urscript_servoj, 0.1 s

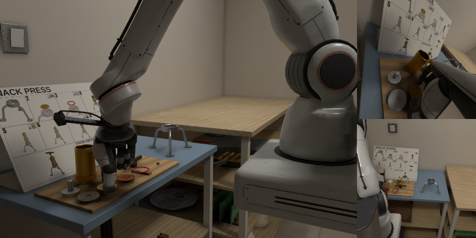R joints -31 26 125 -78 46 121, 531 136 17, 0 0 -100, 69 -72 0, 24, tips 23 35 155, 24 99 157, 9 62 94, -14 58 83, -30 58 75. Torso joints 508. Base. Camera 14 710 324, 47 -87 -17, -88 -47 0
servoj([-0.5344, 0.4509, 2.1860, -1.3539, 0.8079, 2.1115])
rq_move(209)
set_thumb([0.023, 0.035, 0.155])
set_index([0.024, 0.099, 0.157])
set_middle([0.009, 0.062, 0.094])
set_ring([-0.014, 0.058, 0.083])
set_little([-0.030, 0.058, 0.075])
set_torso([0.508])
set_base([0.000, 0.000, 0.0000])

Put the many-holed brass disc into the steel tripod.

rq_move(237)
set_thumb([0.024, 0.039, 0.154])
set_index([0.024, 0.094, 0.155])
set_middle([0.009, 0.063, 0.092])
set_ring([-0.014, 0.059, 0.082])
set_little([-0.030, 0.059, 0.074])
set_base([0.000, 0.000, 0.0004])
